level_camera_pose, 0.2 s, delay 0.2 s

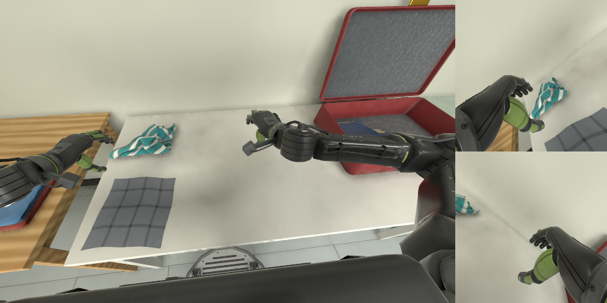R 91 398 397, -12 91 40, -24 -42 87, 72, tips 15 3 124, 21 91 125, 4 90 125, -13 91 122, -28 92 108. L -378 400 304, 4 91 41, -7 42 -91, 72, tips 15 -3 125, 21 -90 125, 4 -90 126, -13 -91 122, -28 -93 108. Base. Head -6 52. Camera 615, 0 78 62, 100 0 0
R523600349488591540476458587072t500500500i500500500m500500500r500500500l500500500 L406600326504591541493542409072t500500500i500500500m500500500r500500500l500500500 B500500500 E500500

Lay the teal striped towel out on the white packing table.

R523600349488591540476458587073r500499500l500501500 B500569500 E501500
